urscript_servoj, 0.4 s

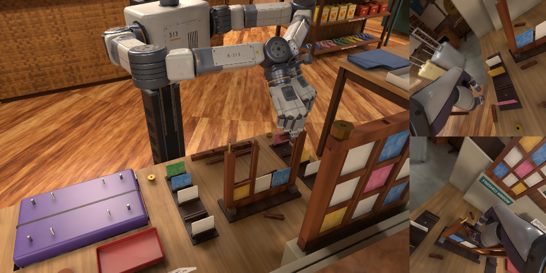R joints 98 13 -93 81 61 -86 85, 651 -12 245, 1 0 -100, 96 -29 1, 3, tips 15 34 124, 16 57 125, 7 45 63, -10 43 56, -22 42 50. L joints 98 57 -107 122 51 -66 76, 523 210 153, -1 0 -100, -100 0 1, 3, tips 15 -34 124, 16 -60 125, 7 -44 74, -10 -40 66, -21 -39 59. Torso joints 712. Base. Camera 1019 -579 719, -64 48 -60, 61 79 -3
servoj([1.7089, 0.2318, -1.6285, 1.4068, 1.0573, -1.5013, 1.4884]) # right
rq_move(248) # right
set_thumb([0.015, 0.034, 0.124]) # right
set_index([0.016, 0.057, 0.125]) # right
set_middle([0.007, 0.045, 0.063]) # right
set_ring([-0.010, 0.043, 0.056]) # right
set_little([-0.022, 0.042, 0.050]) # right
servoj([1.7024, 0.9996, -1.8716, 2.1380, 0.8951, -1.1519, 1.3291]) # left
rq_move(246) # left
set_thumb([0.015, -0.034, 0.124]) # left
set_index([0.016, -0.060, 0.125]) # left
set_middle([0.007, -0.044, 0.074]) # left
set_ring([-0.010, -0.040, 0.066]) # left
set_little([-0.021, -0.039, 0.059]) # left
set_torso([0.712])
set_base([0.000, 0.000, 0.0000])

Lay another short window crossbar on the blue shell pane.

servoj([1.5892, 0.2280, -1.7117, 1.4125, 0.9501, -1.4051, 1.5747]) # right
rq_move(255) # right
set_thumb([0.017, 0.047, 0.120]) # right
set_index([0.018, 0.045, 0.120]) # right
set_ring([-0.010, 0.043, 0.055]) # right
servoj([1.7027, 1.0003, -1.8716, 2.1389, 0.8950, -1.1522, 1.3292]) # left
rq_move(247) # left
set_index([0.015, -0.060, 0.125]) # left
set_middle([0.006, -0.043, 0.073]) # left
set_little([-0.021, -0.039, 0.060]) # left
set_base([0.000, 0.000, 0.0002])
